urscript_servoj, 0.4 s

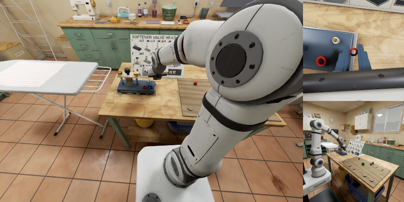R joints -13 2 122 -10 27 -165, 542 92 106, 50 3 -86, 10 -100 2, 14. Torso joints 321. Base. Camera 0 147 527, 63 -3 -77, -5 -100 0
servoj([-0.2235, 0.0286, 2.1206, -0.1743, 0.4760, -2.8861])
rq_move(221)
set_torso([0.321])
set_base([0.000, 0.000, 0.0000])

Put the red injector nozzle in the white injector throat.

servoj([-0.2938, 0.0612, 2.0733, -0.1349, 0.4892, -2.9273])
rq_move(255)
set_base([0.000, 0.000, -0.0001])
